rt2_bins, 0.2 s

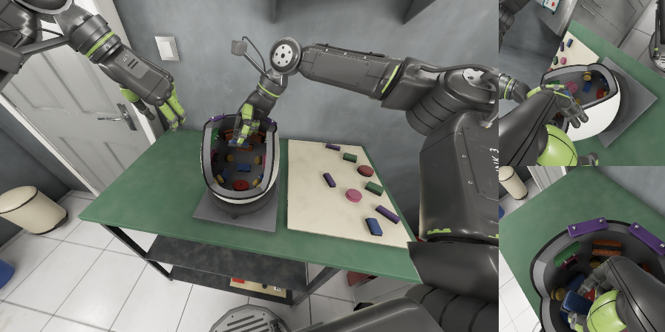R 481 -83 244, -52 47 -72, 85 16 -51, 12, tips 15 28 124, 16 65 125, 7 45 63, -10 43 56, -22 41 51. L 496 87 321, 42 2 -91, 45 86 22, 43, tips 15 -18 124, 24 -76 125, 6 -76 125, -10 -40 66, -21 -39 59. Base. Camera 105 -21 502, 71 -18 -68, -24 -97 0

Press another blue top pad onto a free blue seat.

0 120 139 95 96 147 107 255 128 130 128 128 126 128 128 128 128 128 128 128 128 128 128 128 128 128 128 128 128 139 128 128 128 128 128 128 128 128 128 128 128 128 128 128 128 128 128 128
